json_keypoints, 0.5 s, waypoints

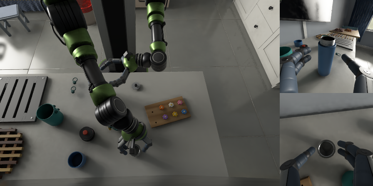R 704 115 828, 39 0 -92, -1 -100 0, 58, tips 0 -38 145, 12 37 146, -12 37 146. L 396 -3 898, 49 -86 -17, -87 -49 0, 80, tips 0 49 146, 12 -47 147, -12 -48 147. Base. Camera 789 123 1501, -45 2 -89, 2 100 2
{"right": {"points": [656.6, 115.0, 938.4, 704.1, 153.8, 828.1, 703.6, 75.9, 828.0], "thumb": [0.0, -38.1, 145.1], "index": [11.5, 36.9, 146.4], "middle": [-11.5, 36.9, 146.4]}, "left": {"points": [337.6, 100.2, 918.5, 352.5, -27.2, 898.1, 439.2, 22.0, 897.8], "thumb": [0.0, 49.2, 146.0], "index": [11.5, -47.4, 146.5], "middle": [-11.5, -47.8, 146.8]}, "base": [0.0, 0.0, 0.000]}

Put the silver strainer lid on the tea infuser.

{"right": {"points": [656.8, 115.7, 938.3, 704.2, 146.1, 828.0, 703.9, 84.9, 828.0], "thumb": [0.0, -27.8, 145.2], "index": [11.5, 29.0, 146.1], "middle": [-11.5, 29.1, 146.1]}, "left": {"points": [337.6, 100.2, 918.4, 352.4, -27.4, 898.0, 439.5, 22.1, 897.7], "thumb": [0.0, 49.5, 146.0], "index": [11.5, -47.7, 146.5], "middle": [-11.5, -48.2, 146.8]}, "base": [0.3, -0.1, 0.000]}
